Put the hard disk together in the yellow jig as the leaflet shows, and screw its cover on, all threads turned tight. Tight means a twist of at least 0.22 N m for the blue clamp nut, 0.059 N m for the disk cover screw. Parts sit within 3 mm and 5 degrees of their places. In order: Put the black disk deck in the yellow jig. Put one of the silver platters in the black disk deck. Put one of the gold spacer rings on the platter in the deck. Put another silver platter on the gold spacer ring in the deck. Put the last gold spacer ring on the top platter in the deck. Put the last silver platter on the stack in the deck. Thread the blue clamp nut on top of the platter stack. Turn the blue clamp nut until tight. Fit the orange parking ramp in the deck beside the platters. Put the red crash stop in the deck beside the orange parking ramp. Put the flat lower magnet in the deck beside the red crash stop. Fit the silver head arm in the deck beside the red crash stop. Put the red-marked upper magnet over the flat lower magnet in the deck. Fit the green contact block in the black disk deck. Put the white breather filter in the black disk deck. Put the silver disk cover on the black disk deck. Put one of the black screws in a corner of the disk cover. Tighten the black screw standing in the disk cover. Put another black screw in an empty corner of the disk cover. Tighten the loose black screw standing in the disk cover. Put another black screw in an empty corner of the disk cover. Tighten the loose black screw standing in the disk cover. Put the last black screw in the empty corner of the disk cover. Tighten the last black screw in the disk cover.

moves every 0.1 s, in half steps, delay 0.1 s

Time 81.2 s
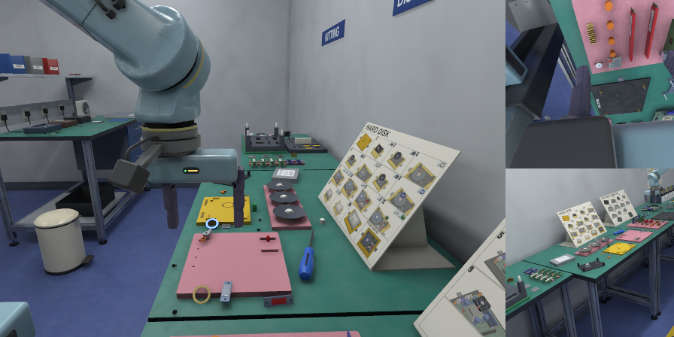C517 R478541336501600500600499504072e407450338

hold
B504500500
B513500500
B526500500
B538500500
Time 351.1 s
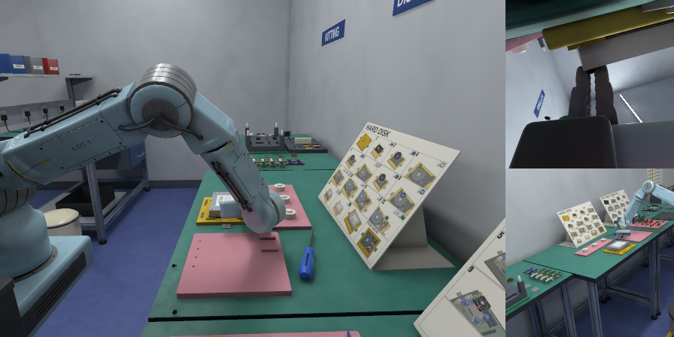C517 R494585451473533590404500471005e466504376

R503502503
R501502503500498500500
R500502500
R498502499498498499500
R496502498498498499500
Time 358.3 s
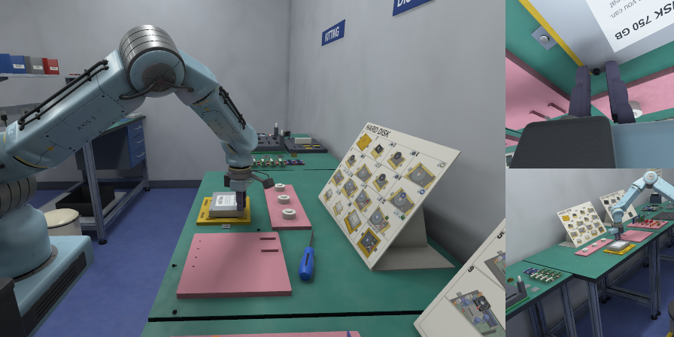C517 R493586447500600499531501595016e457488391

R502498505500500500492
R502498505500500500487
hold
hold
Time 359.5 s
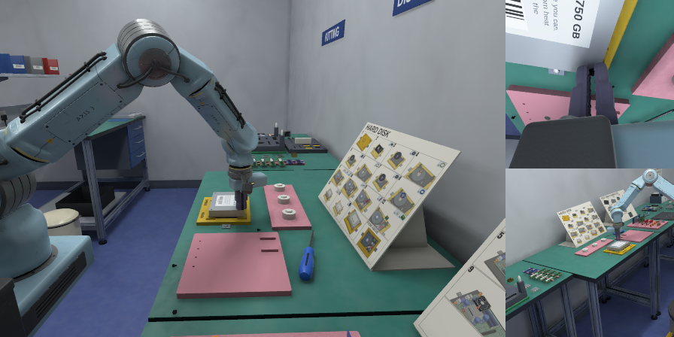C517 R493586448500600500594500535005e453484398

R499504502497614501500
R499504502497614501500e486492531
R499504502500614500500
R499504502500612500500
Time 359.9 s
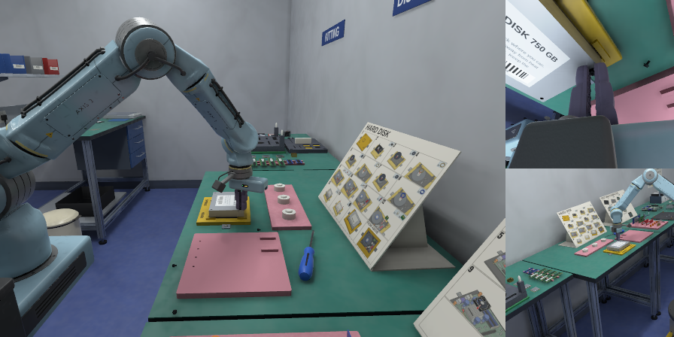C517 R493586449500600500588500452005e450481406

R500506500497614501500
R500506500498614504500
R500506500499616502500
R500506500499616502500e487500534
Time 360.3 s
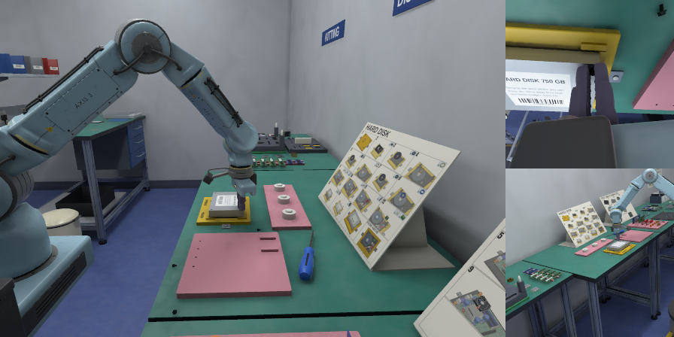C517 R494586449500600500521500402005e446479413

R499508497499614502500
R499508497499614502500
R499508497499614502500
R497508497499614502500
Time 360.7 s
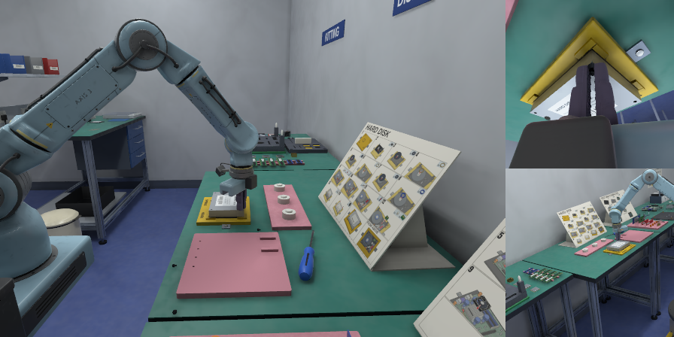C517 R495586449501600499440500420005e442479421

R497510497499616502500e485506537
R497510497499616502500e486508536
R495510496499616502500e485510539
R495510498499616502500e483512543
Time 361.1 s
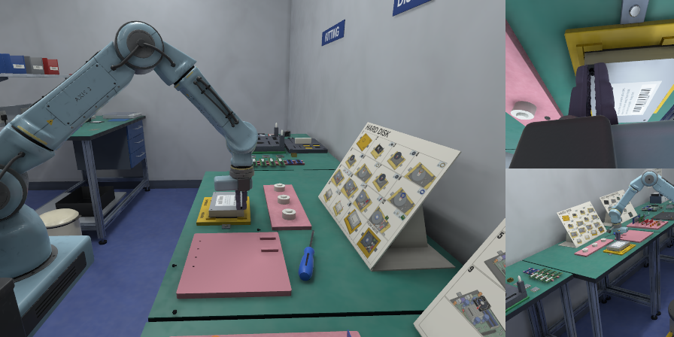C517 R495586448501600499400501494005e438479429

R495512498499616502500e482516545
R495512498499616502500e482518545
R493512497499614502500e482520545
R492512499499602502500e486520542
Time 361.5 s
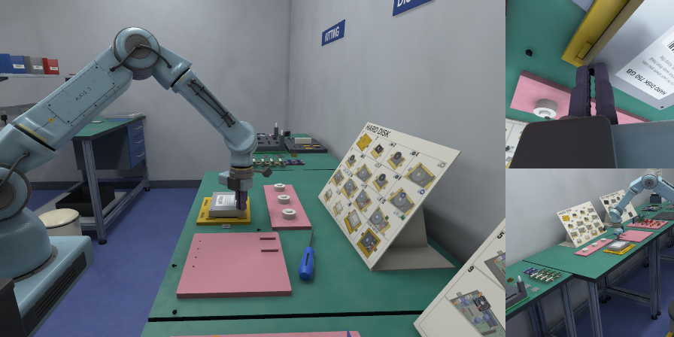C517 R495585448501600499431501572005e433481438

R494514499498588504500e487520538
R494514499499564502500e491518529
R494514499499542502500e495514520
R494514499498522504500e500512511
